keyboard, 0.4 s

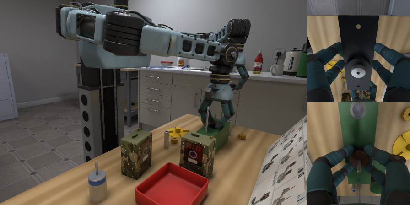R 210 213 572, 0 100 0, -78 0 62, 16, tips 19 -16 131, 19 17 132, -19 17 131, -19 -17 131. L 321 113 744, 0 100 0, 78 0 -62, 49, tips 18 32 130, 19 -33 131, -19 -33 131, -19 32 131. Base. Camera 298, 1 25 97, 100 -2 0

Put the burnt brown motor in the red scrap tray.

R> x16 thumb 0 6 -3 index 0 -11 -6 middle 0 -11 -5 ring 0 10 -5 L> x15
